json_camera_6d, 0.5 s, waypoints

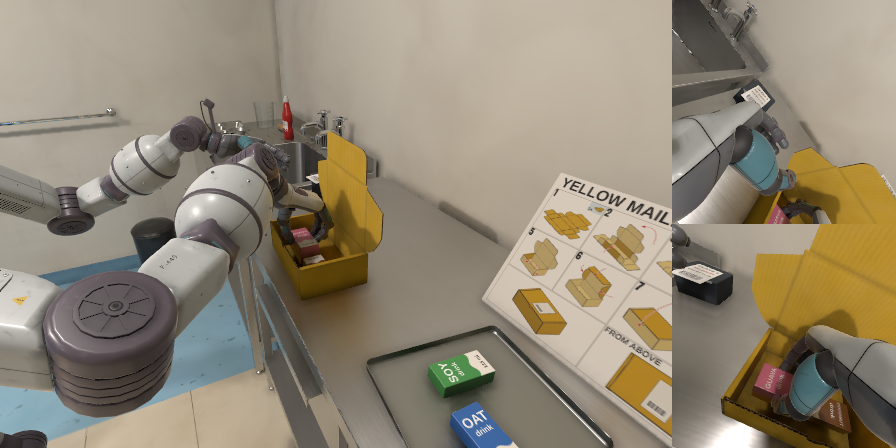R -84 30 952, -5 80 60, 92 -19 33, 42, tips 21 27 153, 29 89 155, 5 91 154. L -161 -173 1035, 80 46 -38, -47 9 -88, 40, tips 21 -28 153, 30 -88 154, 5 -88 155. Base. Camera 523, -2 -89 -46
{"right": {"position": [-0.084, 0.030, 0.952], "rotation": [-0.378, -0.569, 0.730, 0.924, -0.189, 0.331], "gripper": 0.042, "thumb": [0.021, 0.027, 0.153], "index": [0.029, 0.089, 0.155], "middle": [0.005, 0.091, 0.154]}, "left": {"position": [-0.161, -0.173, 1.035], "rotation": [0.372, -0.882, -0.289, -0.470, 0.089, -0.878], "gripper": 0.040, "thumb": [0.021, -0.028, 0.153], "index": [0.030, -0.088, 0.154], "middle": [0.005, -0.088, 0.155]}, "base": [0.000, 0.000, 0.000]}

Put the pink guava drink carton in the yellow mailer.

{"right": {"position": [-0.084, -0.002, 0.934], "rotation": [-0.378, -0.568, 0.731, 0.924, -0.189, 0.331], "gripper": 0.047, "thumb": [0.022, 0.025, 0.153], "index": [0.030, 0.092, 0.155], "middle": [0.005, 0.093, 0.154]}, "left": {"position": [-0.161, -0.173, 1.035], "rotation": [0.372, -0.882, -0.289, -0.470, 0.089, -0.878], "gripper": 0.040, "thumb": [0.021, -0.028, 0.153], "index": [0.030, -0.088, 0.154], "middle": [0.005, -0.088, 0.154]}, "base": [0.000, 0.000, 0.000]}
